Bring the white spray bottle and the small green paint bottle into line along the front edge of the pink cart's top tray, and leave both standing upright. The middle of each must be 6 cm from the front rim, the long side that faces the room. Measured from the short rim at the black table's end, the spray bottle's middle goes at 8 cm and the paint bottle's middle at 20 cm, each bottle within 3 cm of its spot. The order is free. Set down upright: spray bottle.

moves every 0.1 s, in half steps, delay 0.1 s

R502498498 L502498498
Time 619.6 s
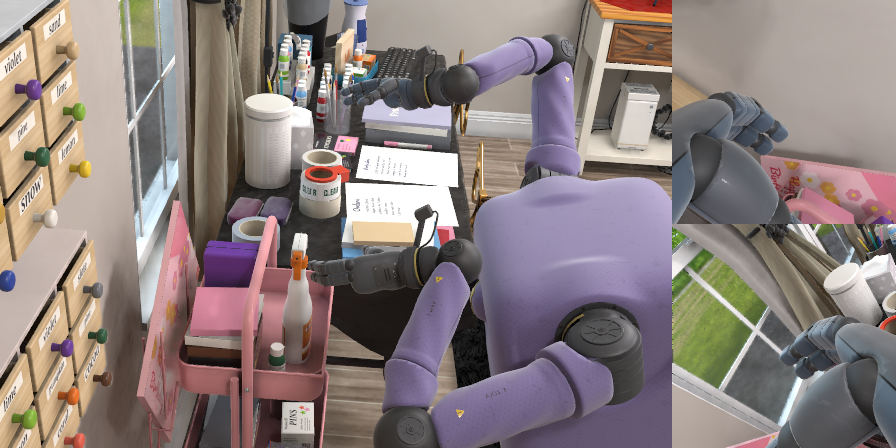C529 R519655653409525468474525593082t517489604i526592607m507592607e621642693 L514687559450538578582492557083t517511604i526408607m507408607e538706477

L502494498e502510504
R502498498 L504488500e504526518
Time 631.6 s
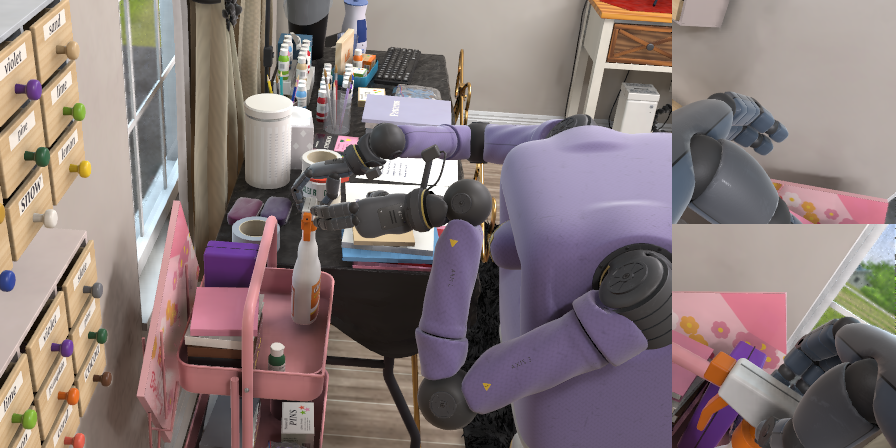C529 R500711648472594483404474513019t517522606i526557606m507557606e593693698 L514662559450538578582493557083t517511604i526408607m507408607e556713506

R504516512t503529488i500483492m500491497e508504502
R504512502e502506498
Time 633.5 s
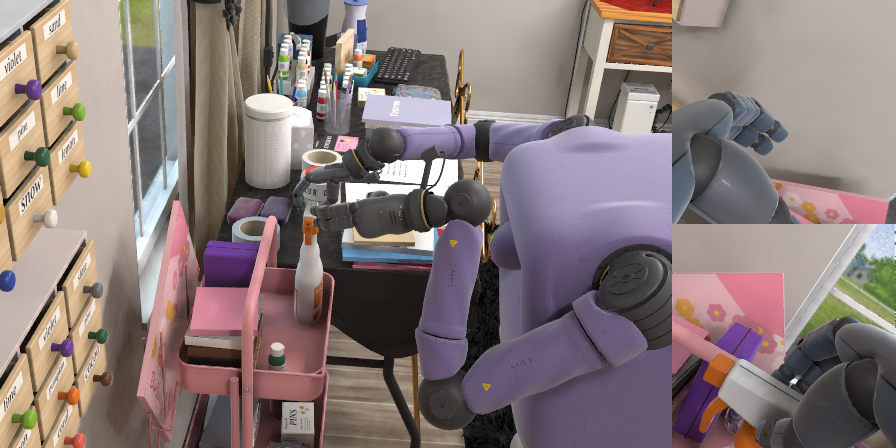C529 R500714650472595483404474513019t517522606i526557606m507557606e594693699 L514662559450538578582493557083t517511604i526408607m507408607e555713506

Rt501508498i500495498m500498499
Rt500499500i500501500m500501500
Rt500497500i500503500m500503500
Rt500496500i500505500m500505500
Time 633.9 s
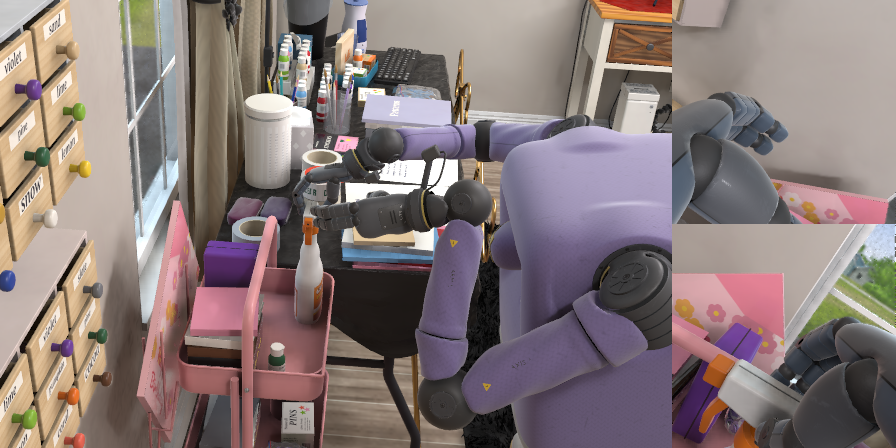C529 R500714650472595483404474513024t516520606i526559606m507559606e594693699 L514662559450538578582493557083t517511604i526408607m507408607e555713506

Rt501484499i500517500m500514500
Rt501481499i500514500m500515500
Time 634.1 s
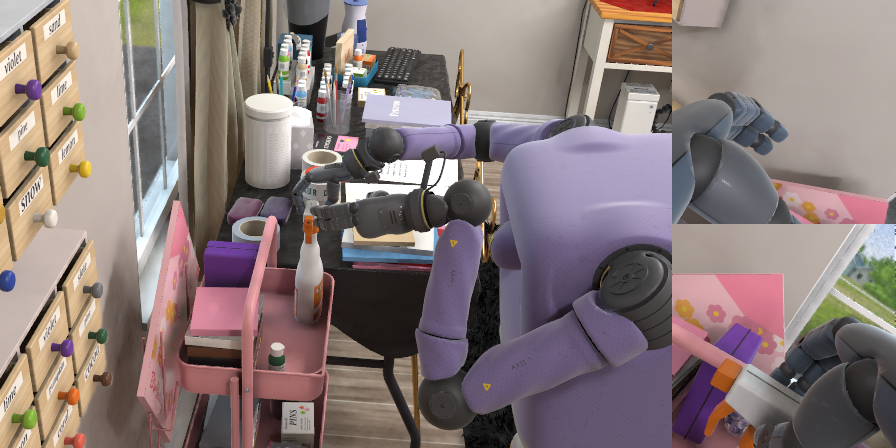C529 R500714650472595483404474513029t516517606i526562606m507562606e594693699 L514662559450538578582493557083t517511604i526408607m507408607e555713506

Rt501486499i500510500m500510500
Rt500497500
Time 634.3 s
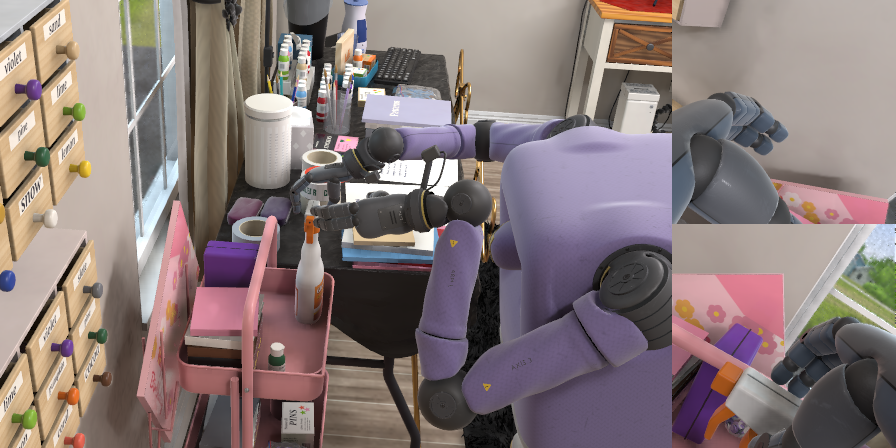C529 R500714650472595483404474513052t517505605i526573606m507573606e594693699 L514662559450538578582493557083t517511604i526408607m507408607e555713506

hold
hold
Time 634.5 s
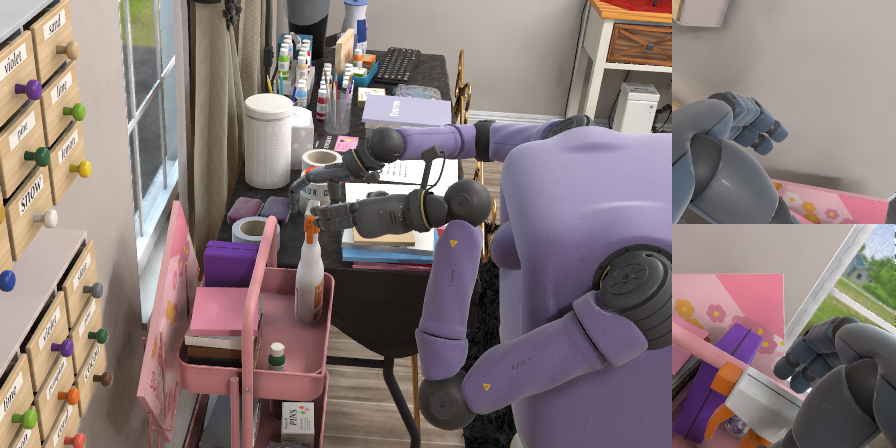C529 R500714650472595483404474513056t517503605i526574606m507574606e594693699 L514662559450538578582492557083t517511604i526408607m507408607e555713506

Rt500502500
hold
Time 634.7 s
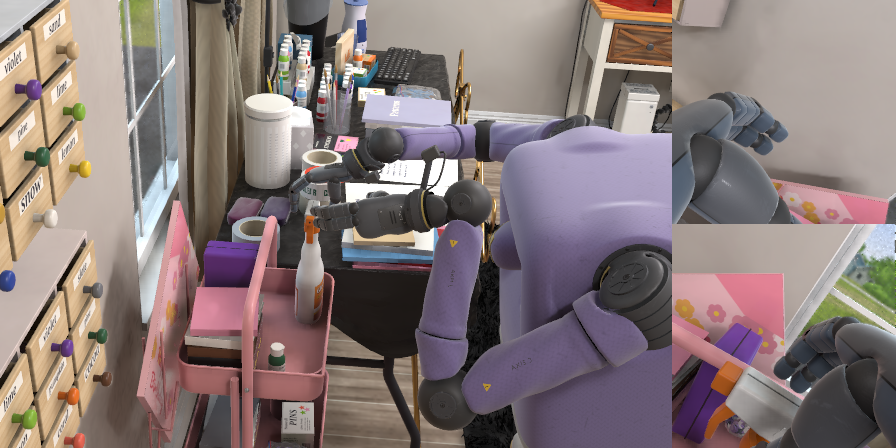C529 R500714650472595483404474513054t517505605i526574606m507574606e594693699 L514662559450538578582492557083t517511604i526408607m507408607e555713506

hold
R504484500498508498500
R506468500494518498500
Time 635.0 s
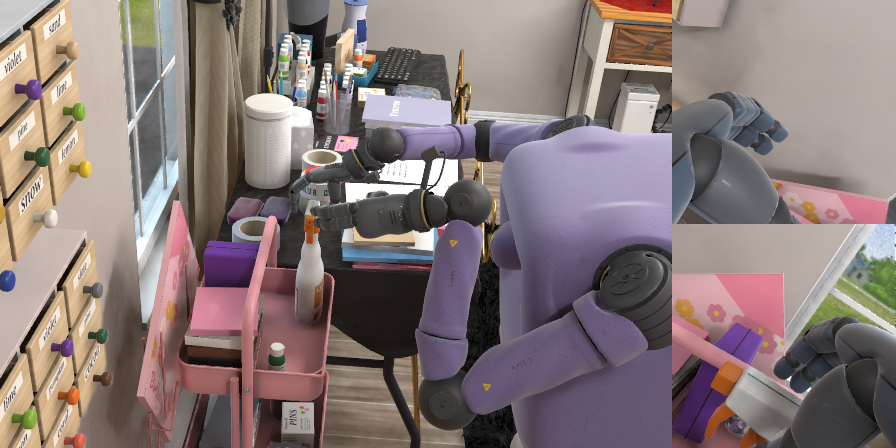C529 R500714651473595483404475515054t517505605i526574606m507574606e594693699 L514662559450538578582493557083t517511604i526408607m507408607e555713506

R510446492490526498500
R514434478488530496500
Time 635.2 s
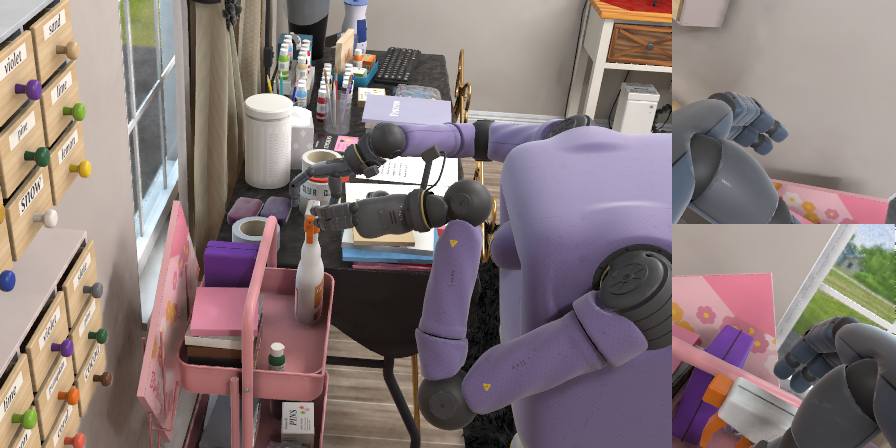C529 R501709650472594483406476525054t517505605i526574606m507574606e592693698 L514662559450538578582493557083t517511604i526408607m507408607e555713506

R517442448488532496500
R521462420488534496500
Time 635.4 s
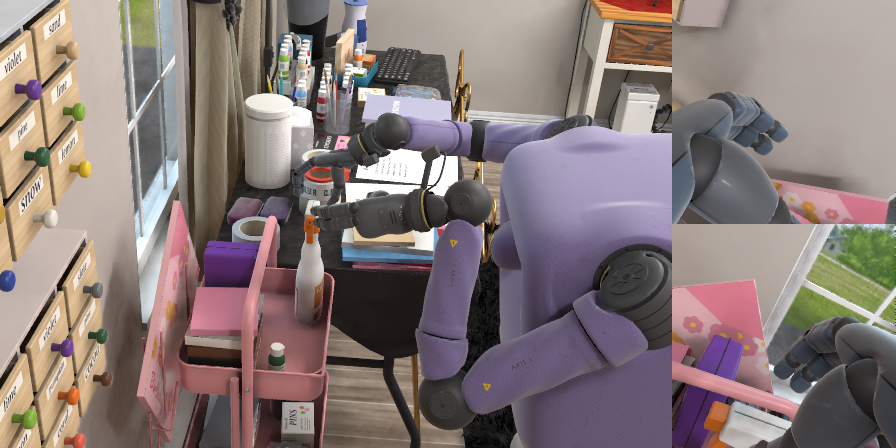C529 R502702645471594481410479537054t517505605i526575606m507575606e587694695 L514662559450538578582493557083t517511604i526408607m507408607e555713506

R523486406488534496500
R523506402488534494500e427528421
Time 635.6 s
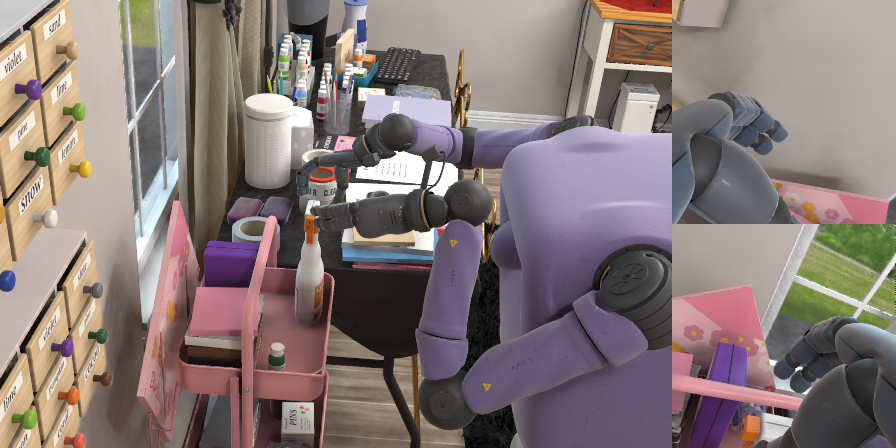C529 R504701635470593481415483550054t517505605i526575606m507575606e579697688 L514662559450538578582492557083t517511604i526408607m507408607e555713506

R521518400488532494500e431528413
R517522402490532496500
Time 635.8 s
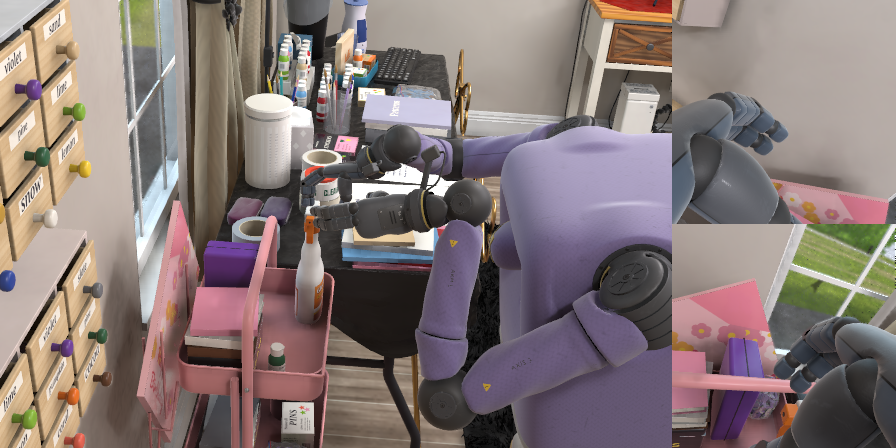C529 R506703625469593480421487560054t517505605i526575606m507575606e571700678 L514662559450538578582493557083t517511604i526408607m507408607e555713506

R513532410490532496500
R507538418490530496500e457498431
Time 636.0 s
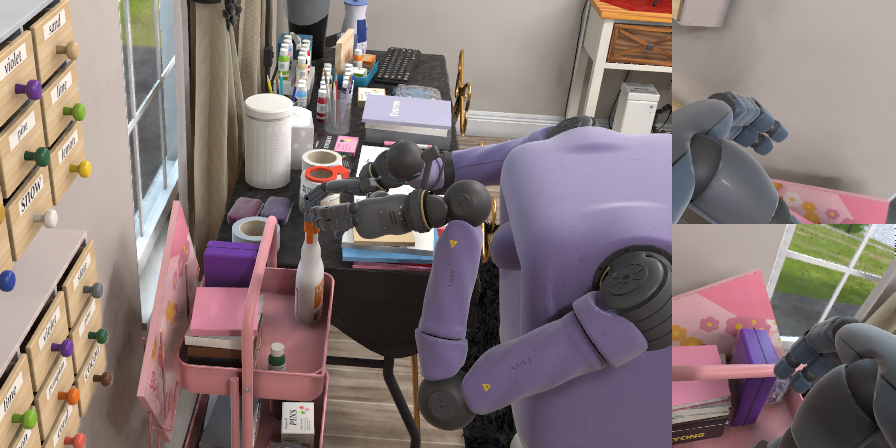C529 R507706615468593480429491570054t517505605i526575606m507575606e566703668 L514662559450538578582492557083t517511604i526408607m507408607e555713507

R499550426490530496500e459474451
R491562436488532496500e467482448
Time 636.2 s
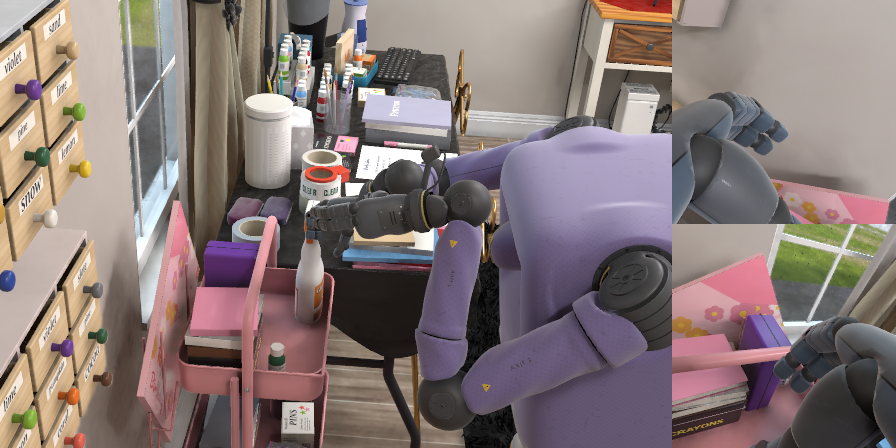C529 R507712607467592480437494578054t517505605i526575606m507575606e561700662 L514662559450538578582493557083t517511604i526408607m507408607e555713506

R483576444486532496500e483514440
R475582456486532496500e495532438 L502498500
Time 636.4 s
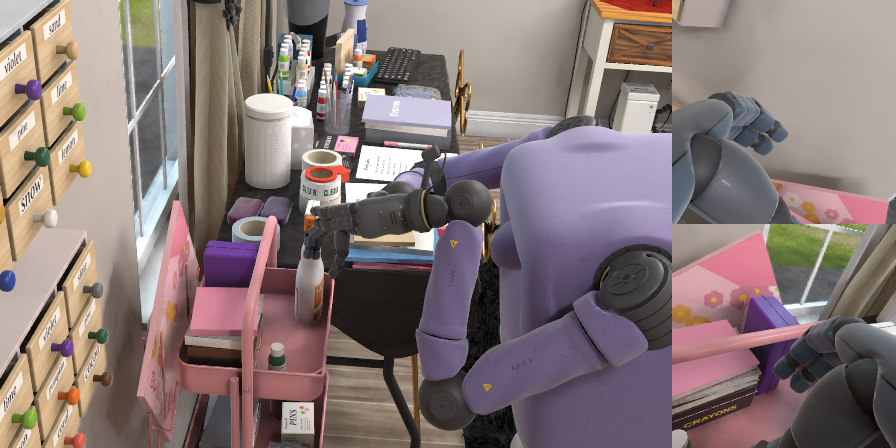C529 R505720600466592480447499585054t517505605i526575606m507575606e559701656 L514662559450538578582492557083t517511604i526408607m507408607e556713506

R474582470488532496500e503536444
R476572480488532496500e505532448
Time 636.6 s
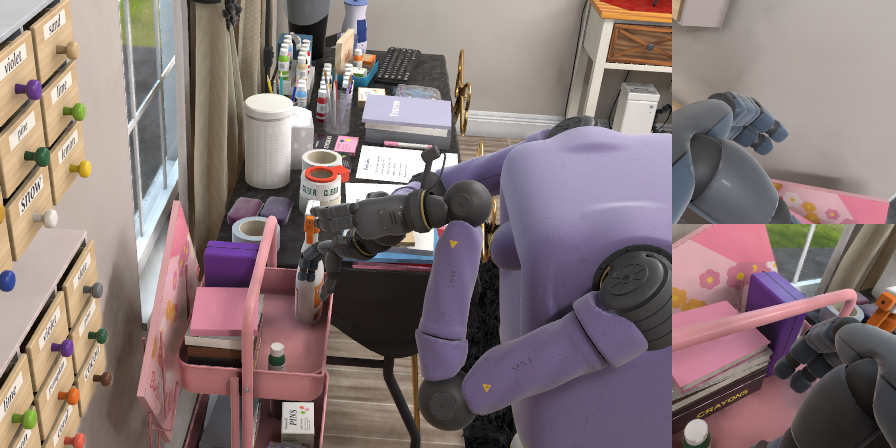C529 R502729597465592480458504591054t517505605i526575606m507575606e559705649 L514662559450538578582492557083t517511604i526408607m507408607e555713506

R480558486488528496500e505524456
R484544490490524498500e504516464
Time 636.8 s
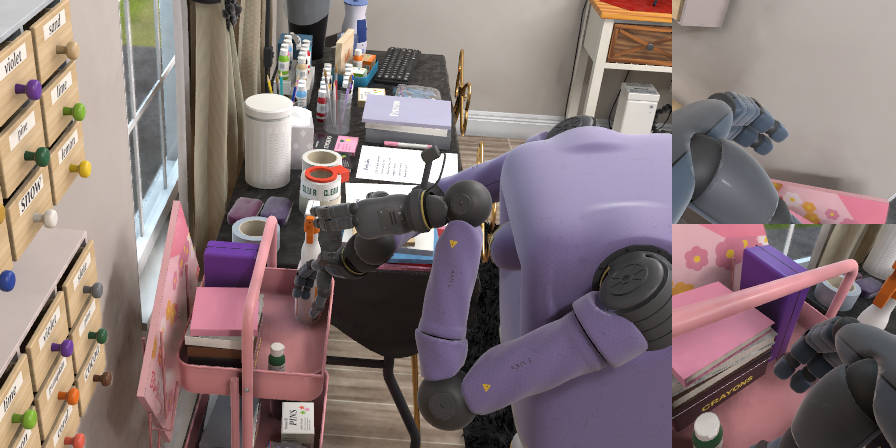C529 R499736595465591480469509595054t517505605i526575606m507575606e560708645 L514662559450538578582492557083t517511604i526408607m507408607e555713507

R492524494494514500500
R498506498
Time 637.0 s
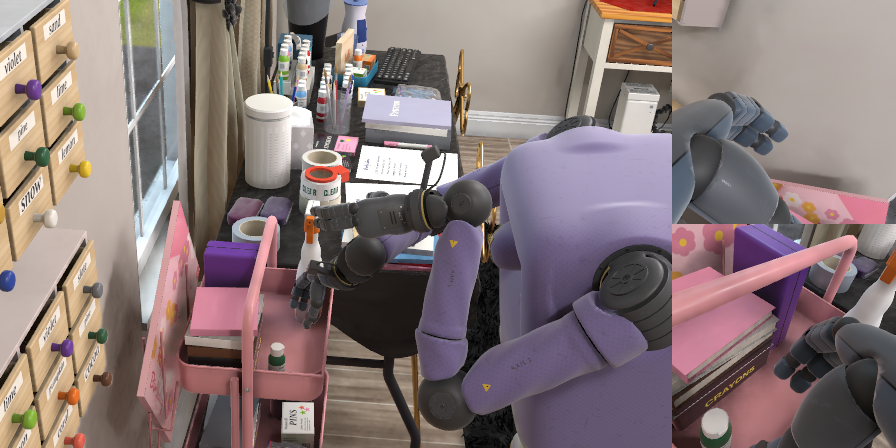C529 R498740594464591479475512596054t517505605i526575606m507575606e560709642 L514662559450538578582492557083t517511604i526408607m507408607e555713507

R500498500500500500500
R502498500
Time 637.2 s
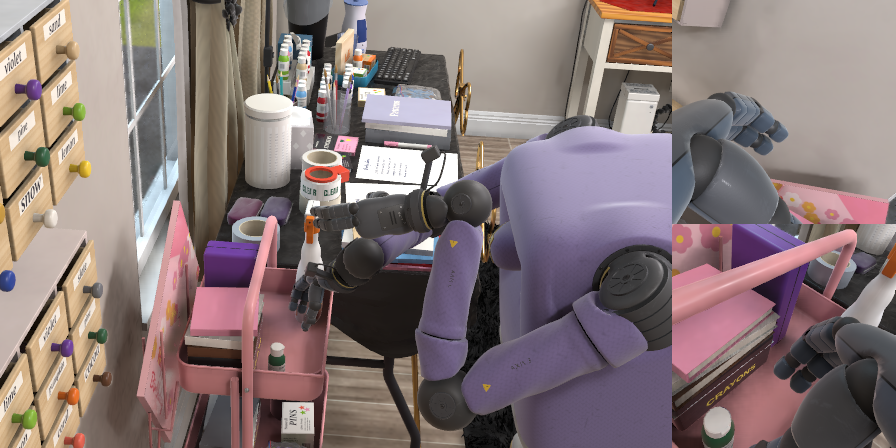C529 R497740594464591479475512596054t517505605i526575606m507575606e560709642 L514662559450538578582492557083t517511604i526408607m507408607e555713507

hold
R494508494498504500500
R484524486498508498500
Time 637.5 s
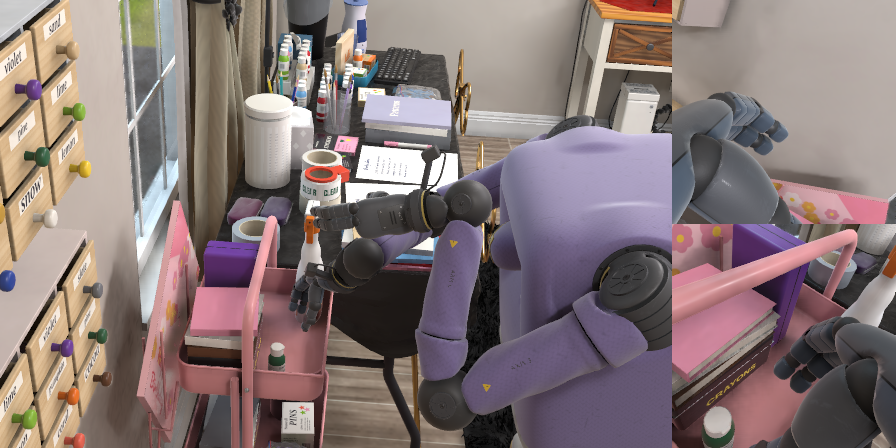C529 R497740594464591479475512596054t517505605i526575606m507575606e560710641 L514662559450538578582492557083t517511604i526408607m507408607e555713506

R474540480496512496500
R468552478494514496500t500504500i500498500m500498500
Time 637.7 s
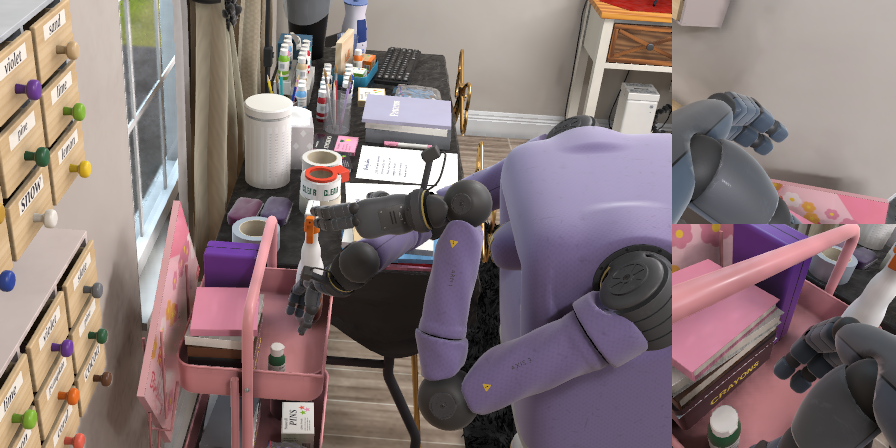C529 R495744592464591480479513597054t517505605i526575606m507575606e560710636 L514662559450538578582492557083t517511604i526408607m507408607e555713506

R472552482494514498500t500506500i500497500
R478544488494512498500t500502500i500499500m500499500
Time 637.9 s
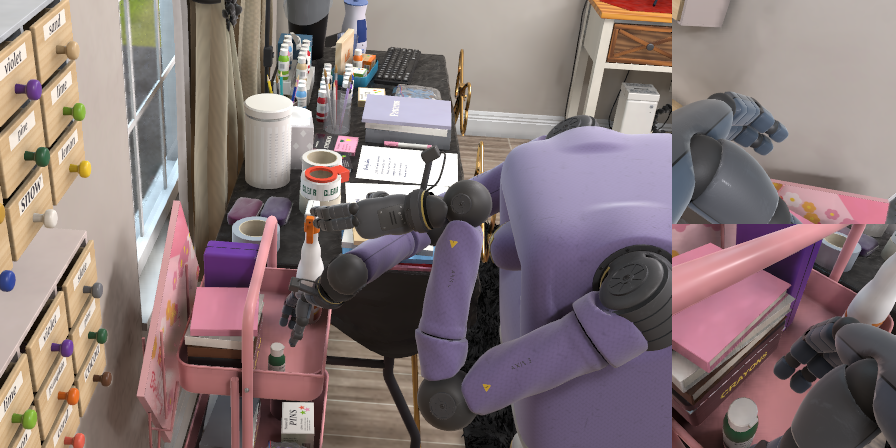C529 R491750590464591480485516598051t517507605i526574606m507574606e560710631 L514662559450538578582492557083t517511604i526408607m507408607e555713506

R484534494t500507500i500495500m500497500e496492470
R490524496t500500501i500499500m500499500e494488482
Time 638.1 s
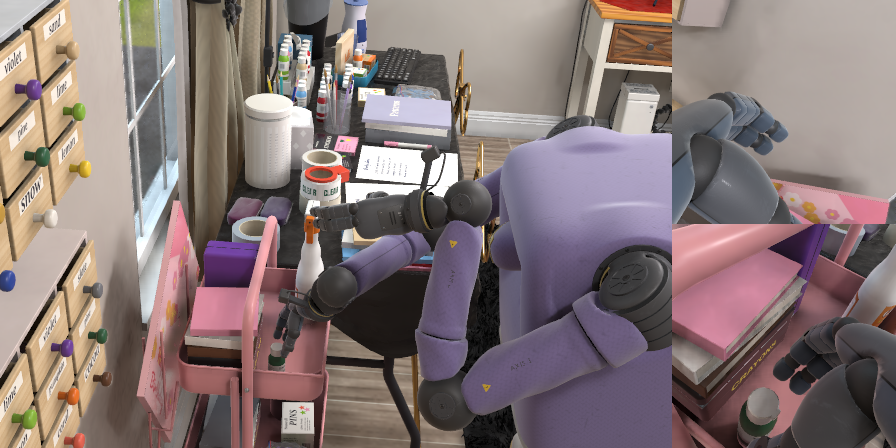C529 R488755589464591479489518598048t517509605i526573606m507573606e560710627 L514662559450538578582492557083t517511604i526408607m507408607e555713507

R496510500500502502500t500499500e496492490
R500502500e498498494
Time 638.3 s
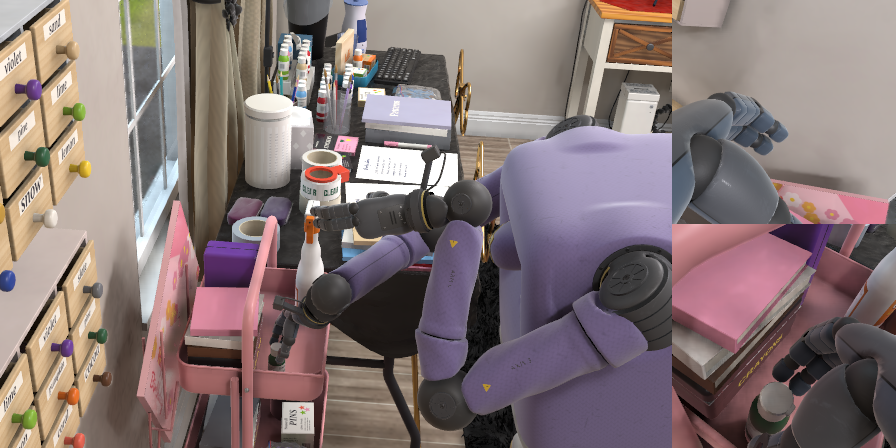C529 R487758589464591479489518598045t517511606i526571606m507571606e560709626 L514662559450538578582492557083t517511604i526408607m507408607e556713506

hold
hold
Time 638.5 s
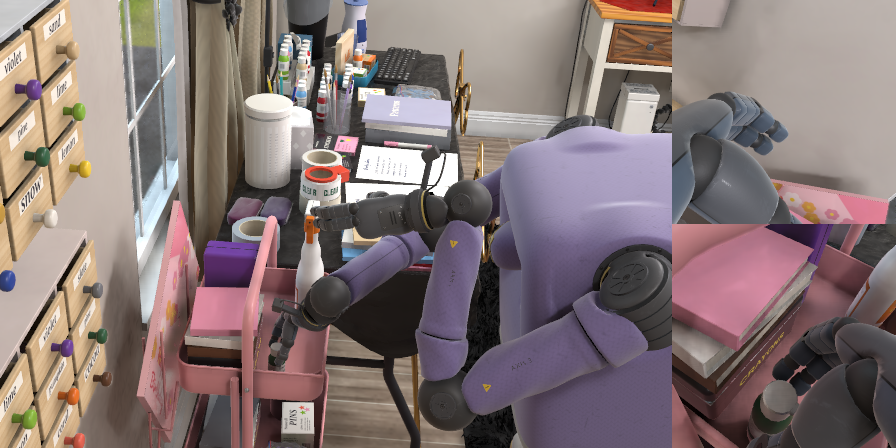C529 R487758589464591480490518598047t517509605i526572606m507572606e560709626 L514662559450538578582492557083t517511604i526408607m507408607e555713506

Rt500503500i500498500m500498500
Rt500505500i500495500m500495500
Rt500505500
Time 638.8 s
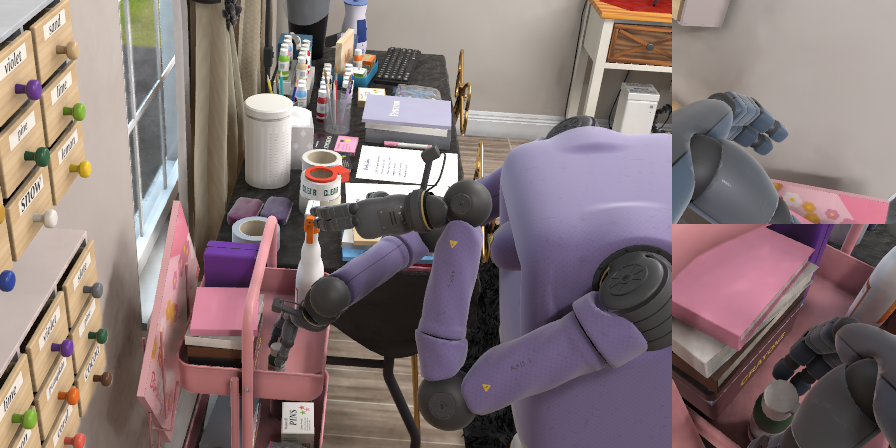C529 R487758589463591480490518598045t517510605i526571606m507571606e560709626 L514662559450538578582492557083t517511604i526408607m507408607e555713507

Rt500504500i500495500m500495500
Rt500504500i500495500m500495500
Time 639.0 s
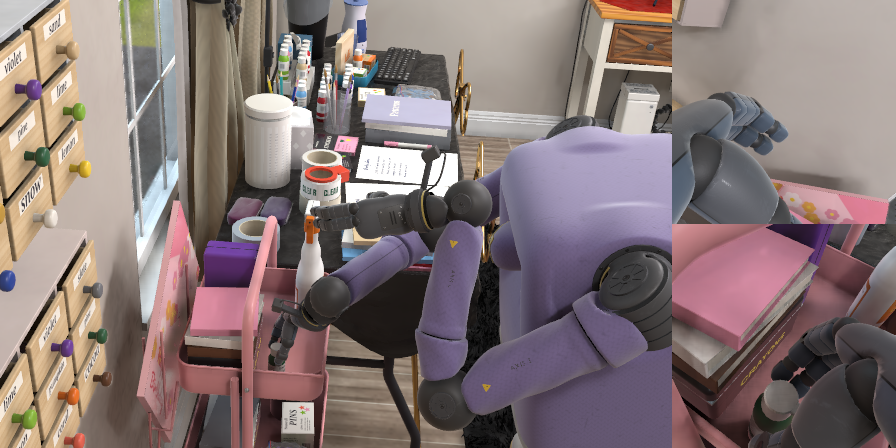C529 R487758589463591480490518598038t517513605i526567606m507567606e560709626 L514662559450538578582492557083t517511604i526408607m507408607e555713507

Rt500504500i500495500m500495500
Ri500495500m500495500
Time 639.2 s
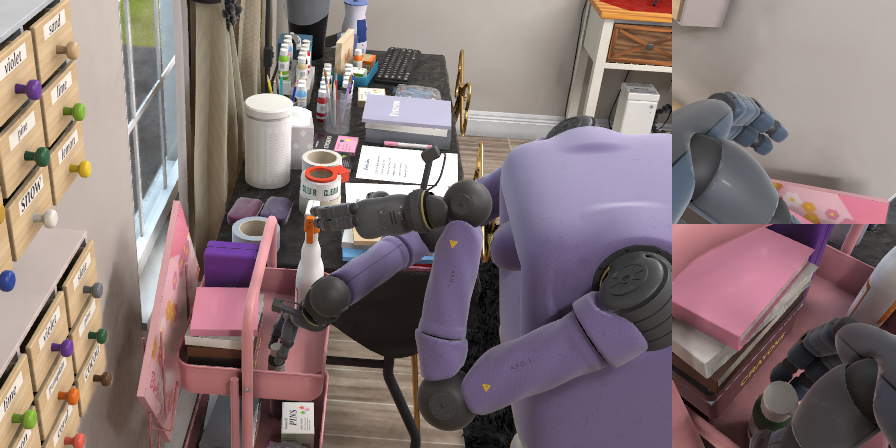C529 R487758589463591480490518598033t517515605i526564606m507564606e560709626 L514662559450538578582492557083t517511604i526408607m507408607e555713507

Rt500503500i500495500m500495500
Rt500499500i500495500m500501500
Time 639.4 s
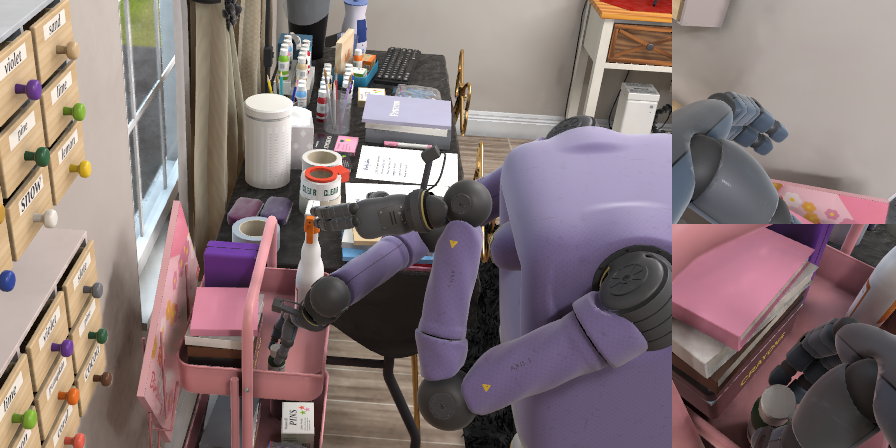C529 R487758589463591480490518598030t517517606i526562606m507562606e560709626 L514662559450538578582492557083t517511604i526408607m507408607e555713507

Rt500501500i500499500m500500499
Rt500506499i500497499m500499499
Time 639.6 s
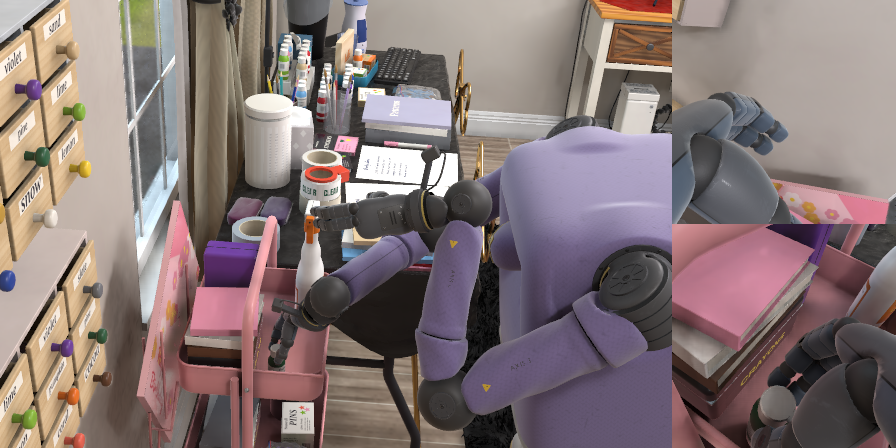C529 R487758589463591480490518598029t517516606i526561607m507561607e560709626 L514662559450538578582492557083t517511604i526408607m507408607e555713507

Rt501511498i500494498m500497499
Rt501512498i500493498
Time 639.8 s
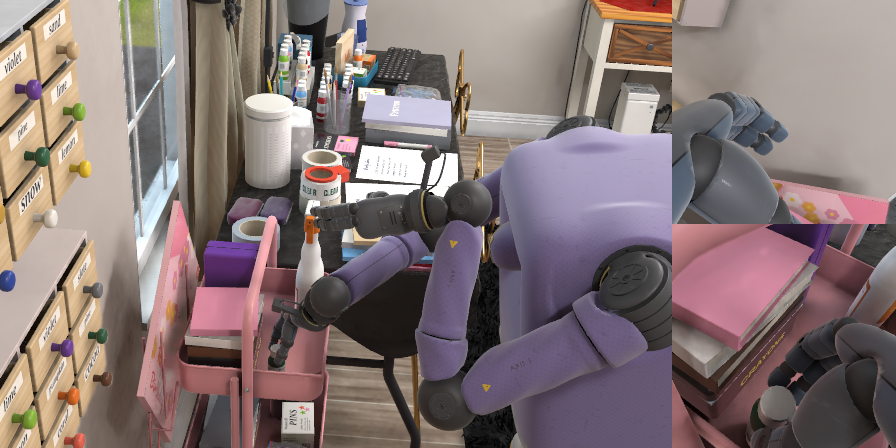C529 R487758589463591480490518598028t517517605i526561606m507561606e560709626 L514662559450538578582492557083t517511604i526408607m507408607e555713507

R502490500i500492498m500496499
R502482500m500495499
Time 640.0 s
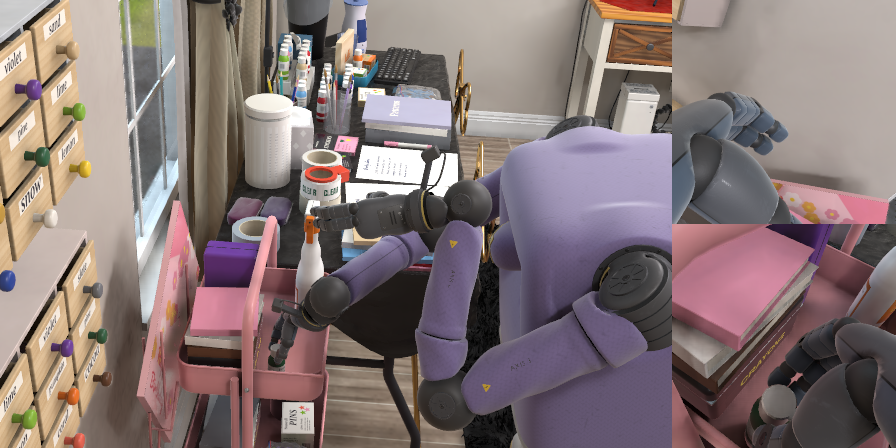C529 R487758589464591480490518598026t517519605i526561606m507561606e560709626 L514662559450538578582492557083t517511604i526408607m507408607e555713507

R502476502i500491498
R502472502i500492498
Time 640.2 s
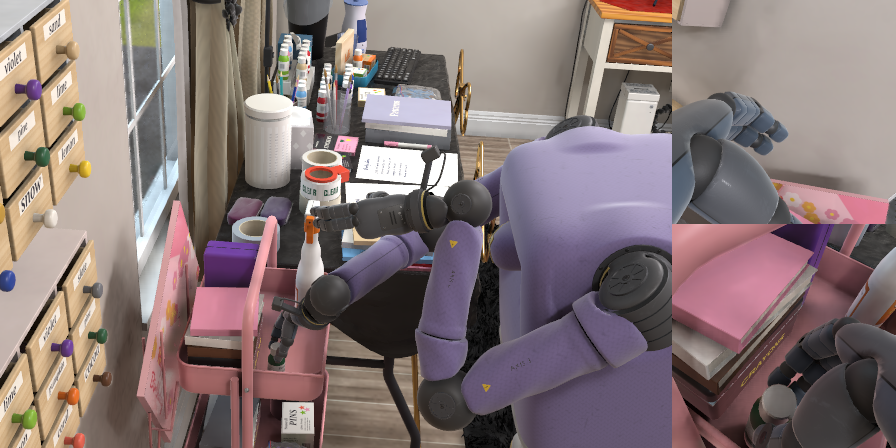C529 R487755589463591480490518598026t517519605i526560606m507560606e559708627 L514662559450538578582492557083t517511604i526408607m507408607e555713507

R502478500
hold
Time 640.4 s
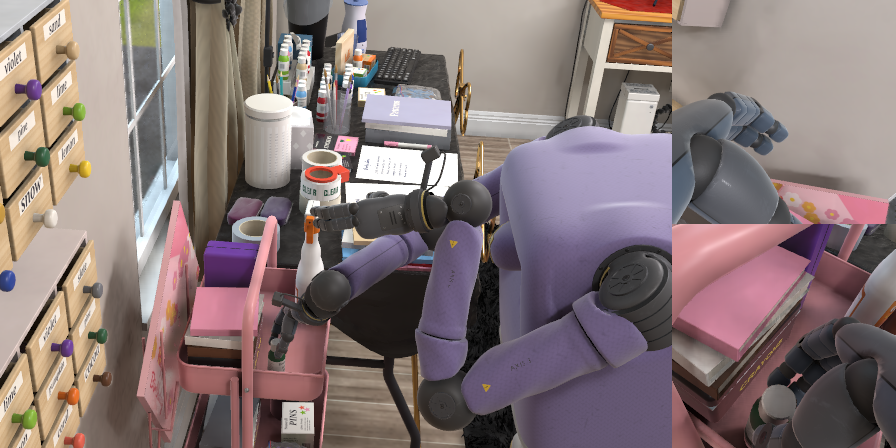C529 R487753589463591479490518598026t517519605i526560606m507560606e559708627 L514662559450538578582492557083t517511604i526408607m507408607e555713507

R502496502
hold
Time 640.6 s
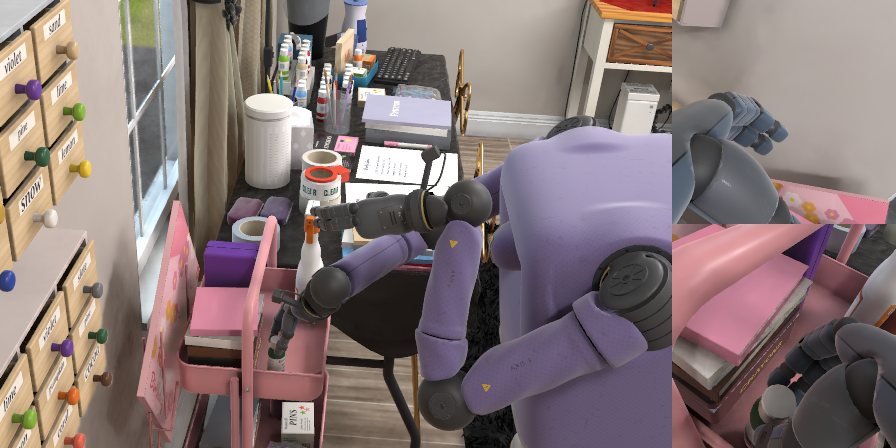C529 R487753589463591479490518598026t517519605i526560606m507560606e559708627 L514662559450538578582492557083t517511604i526408607m507408607e555713507

hold
hold
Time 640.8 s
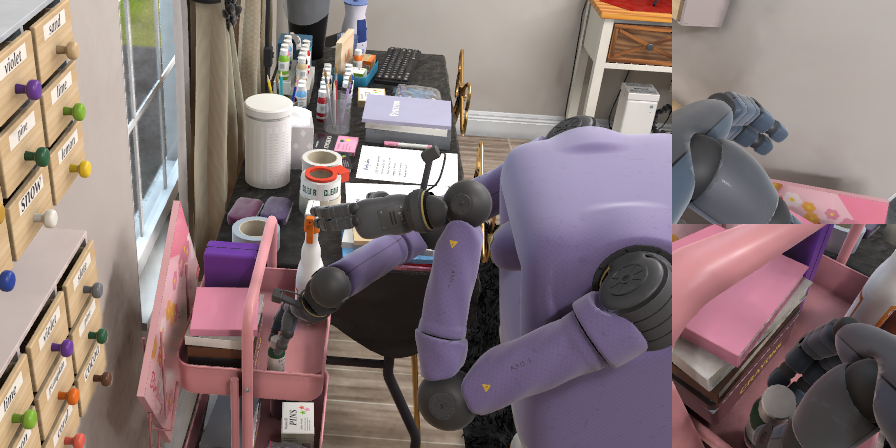C529 R487753589463591480490518598026t517519605i526560606m507560606e559708627 L514662559450538578582492557083t517511604i526408607m507408607e555713507

R508496512
R512496526
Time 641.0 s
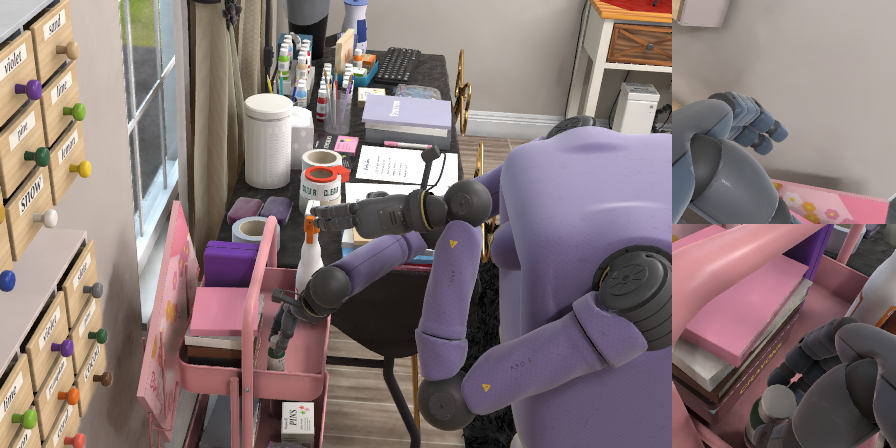C529 R487753590463591480490518598026t517519605i526560606m507560606e559708629 L514662559450538578582492557083t517511604i526408607m507408607e555713507

R517496542502500500500
R521496552
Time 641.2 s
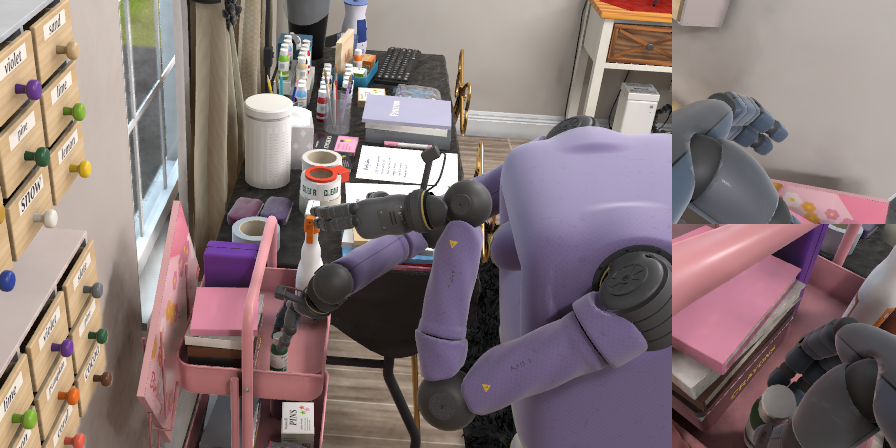C529 R489753594463591480490517598026t517519605i526560606m507560606e560710633 L514662559450538578582492557083t517511604i526408607m507408607e555713507

R525496560502500500500e511510562
R527496568502500500500e515506568
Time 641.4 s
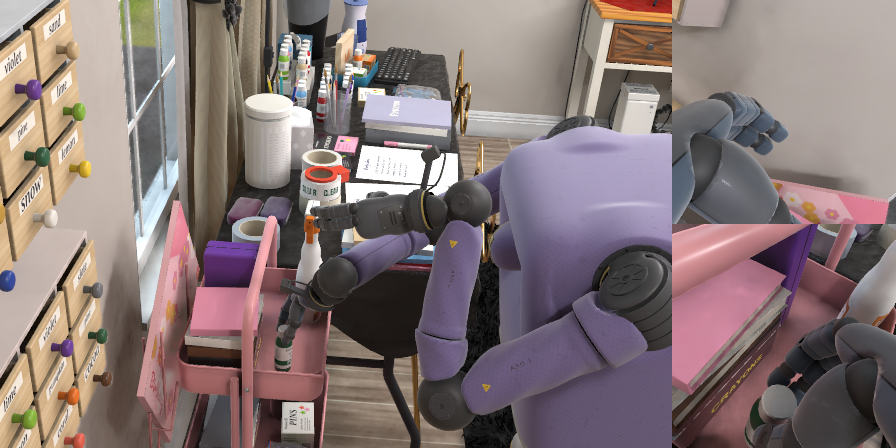C529 R491752600463591481489517598026t517519605i526560606m507560606e561711640 L514662559450538578582492557083t517511604i526408607m507408607e555713507

R527496570502500500500e519506568
R527498566502500500500
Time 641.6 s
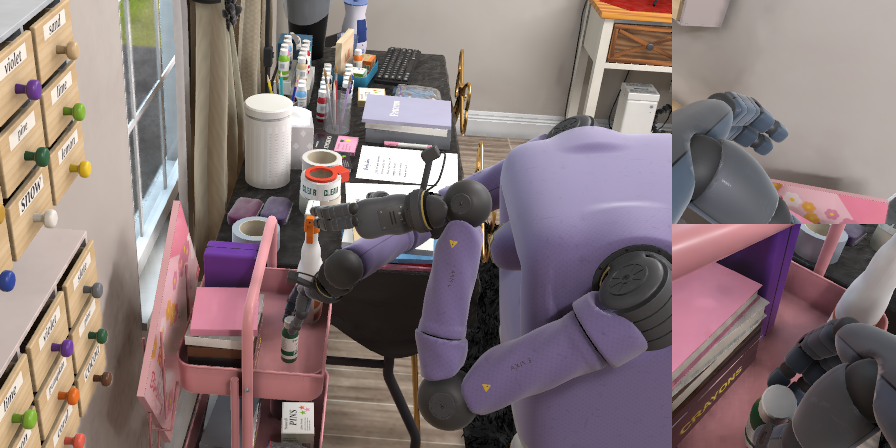C529 R494752608463591481489516598026t517519605i526560606m507560606e563712648 L514662559450538578582493557083t517511604i526408607m507408607e556713506

R523504556
R517512544502500500500
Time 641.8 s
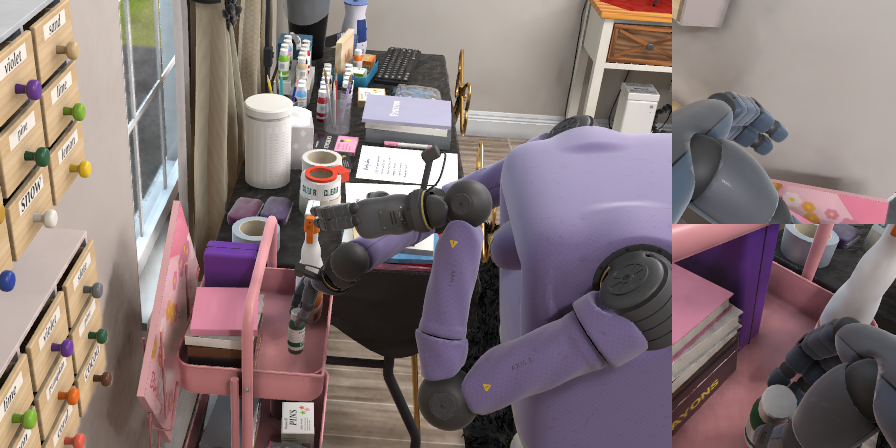C529 R497753614463591482489515598026t517519605i526560606m507560606e566713654 L514662559450538578582492557083t517511604i526408607m507408607e556713506

R510518526
R506518510
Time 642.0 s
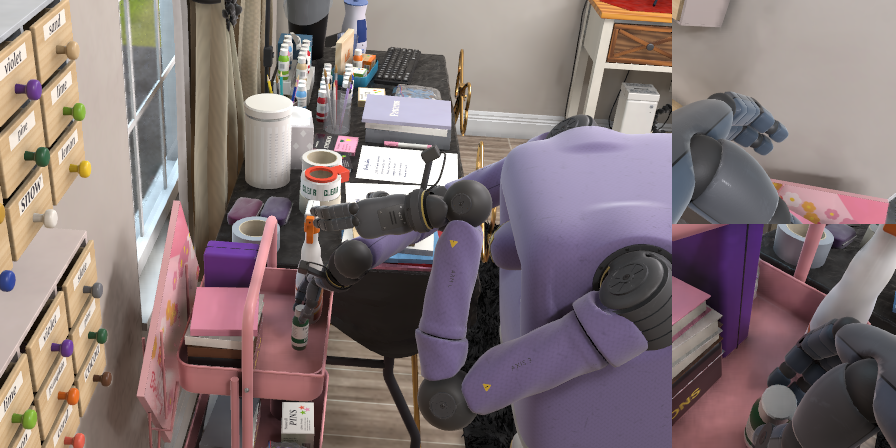C529 R498756618463591482489515598026t517519605i526560606m507560606e568714656 L514662559450538578582492557083t517511604i526408607m507408607e556713506

R504514502
R502510500
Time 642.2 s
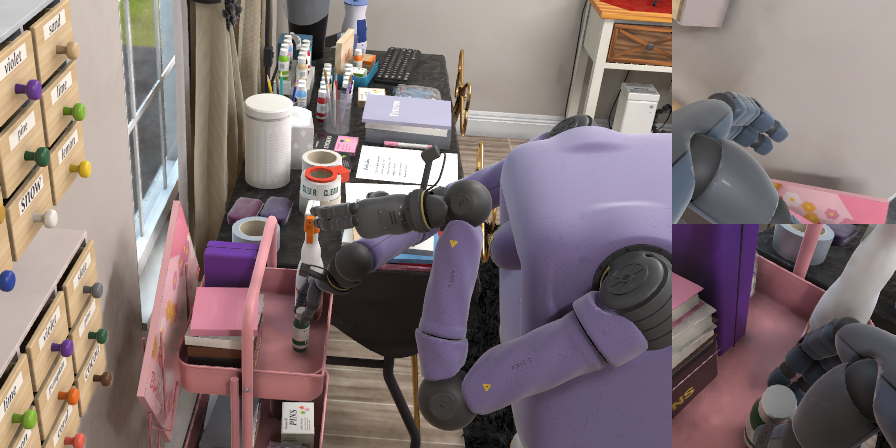C529 R498757618463591482489515598026t517519605i526560606m507560606e568714656 L514662559450538578582492557083t517511604i526408607m507408607e556713506

hold
hold
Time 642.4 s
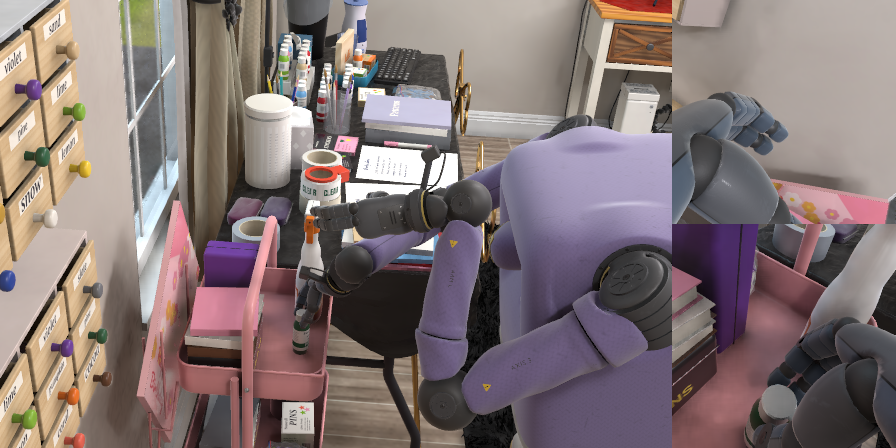C529 R498758618463591482489515598026t517519605i526560606m507560606e568715656 L514662559450538578582492557083t517511604i526408607m507408607e556713506

hold
Rt500505499i500496499m500498499
Rt499500500i500501500m500501500
R502498500t500498500i500502500m500502500
Rt500496500i500504500m500504500
